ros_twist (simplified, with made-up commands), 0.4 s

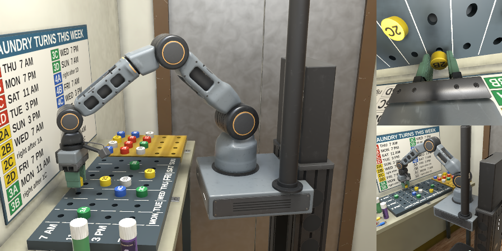R 559 112 64, 0 0 -100, 19 98 0, 32. Base. Camera 328 1158 540, -9 -95 -29, -99 10 -2

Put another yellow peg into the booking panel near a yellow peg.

twist: {linear: {x: 0.000, y: 0.000, z: -0.044}, angular: {x: 0.00, y: 0.00, z: 0.00}}
gripper: {position: 0.000}
cmd_vel: {linear: {x: 0.000, y: 0.000}, angular: {z: 0.000}}
